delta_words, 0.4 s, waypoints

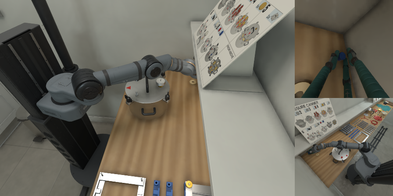R 391 682 871, 66 56 50, 45 -83 34, 32. Base. Camera 712, -3 72 70, 100 4 0

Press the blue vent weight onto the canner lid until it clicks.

R up 19 tipaway 0 close 9 B500500500
